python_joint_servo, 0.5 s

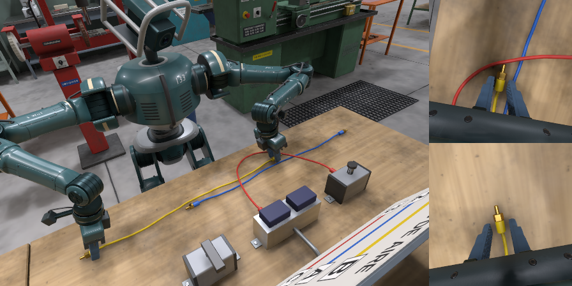R joints 113 59 -124 112 -96 83 -46, 425 -336 16, 4 -26 -97, -99 -13 0, 30. L joints 79 64 -84 128 79 -105 160, 346 296 19, -3 26 -97, 99 13 0, 23. Torso joints 321. Base. Camera 938 -144 632, -75 28 -59, 41 91 -9
right.servo_j([1.971, 1.030, -2.165, 1.961, -1.670, 1.447, -0.802])
right.gripper.move(0.030)
left.servo_j([1.387, 1.124, -1.461, 2.230, 1.382, -1.824, 2.789])
left.gripper.move(0.023)
torso.move(0.321)
base.move(0.000, 0.000, 0.000)

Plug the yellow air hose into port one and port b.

right.servo_j([1.972, 1.031, -2.164, 1.962, -1.670, 1.448, -0.801])
right.gripper.move(0.000)
left.servo_j([1.383, 1.118, -1.464, 2.224, 1.385, -1.820, 2.790])
left.gripper.move(0.000)
